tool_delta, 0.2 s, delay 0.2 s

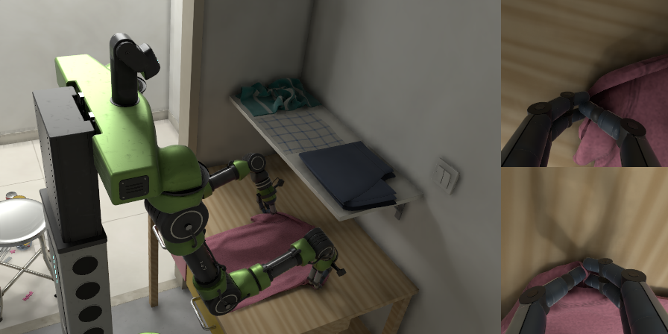R 369 1338 1244, -1 100 0, -70 -1 -71, 0, tips 0 -7 142, 12 7 144, -12 6 144. L 206 1337 1598, 17 96 24, 59 10 -80, 0, tips 0 1 141, 12 -2 144, -12 -3 144. Base. Camera 2104, 6 58 81, 99 -10 0

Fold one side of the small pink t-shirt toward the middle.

R506499500502502492500t500517491i500486494m500488494 L504495502500501503500t500487493i500511495m500512494 B500500500
